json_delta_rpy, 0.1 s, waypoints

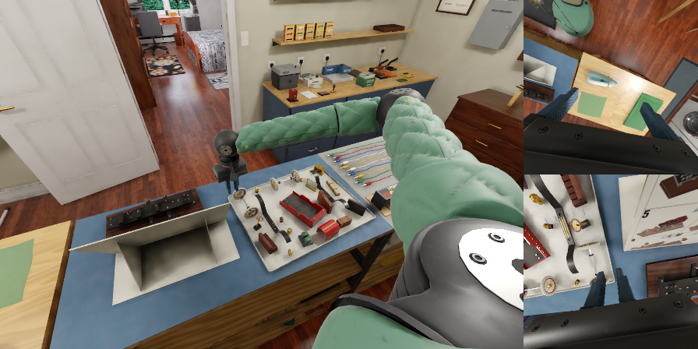R 706 -299 166, 0 0 -100, 9 100 0, 20. L 470 650 656, 0 0 -100, 0 100 0, 110. Base. Head -34 41. Camera 130 -44 789, 62 -42 -66, -56 -83 0

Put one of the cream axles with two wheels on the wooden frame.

{"right": {"position": {"x": 3.5, "y": -23.3, "z": -29.5}, "rotation": {"roll": -0.4, "pitch": 0.0, "yaw": -0.4}}, "left": {"position": {"x": 0.2, "y": -0.1, "z": 0.1}, "rotation": {"roll": 0.1, "pitch": 0.0, "yaw": 0.0}}, "base": {"forward": -0.1, "left": 0.1, "turn_left": 0.0}}
